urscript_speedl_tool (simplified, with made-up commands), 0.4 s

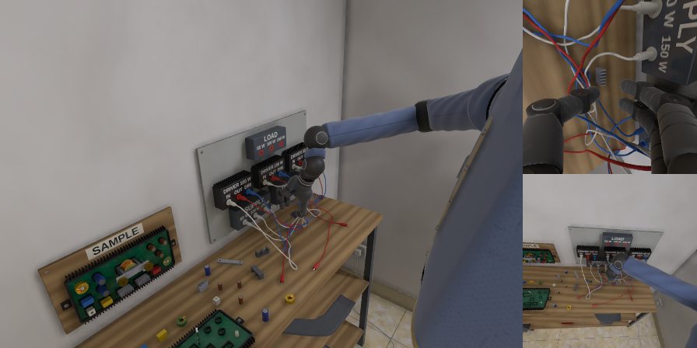R 77 642 1095, -30 87 40, -53 -50 68, 28, tips 0 -26 176, 15 24 178, -15 24 178. Base. Camera 750, -2 40 92, 100 6 0

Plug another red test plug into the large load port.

speedl(in_tool([-0.011, -0.047, -0.051, -0.05, 0.01, 0.01]), a=5)
rq_move(206)
set_thumb([0.000, 0.000, 0.000])
set_index([0.000, 0.000, 0.000])
set_middle([0.000, 0.000, 0.000])
set_base([0.000, 0.000, 0.000])
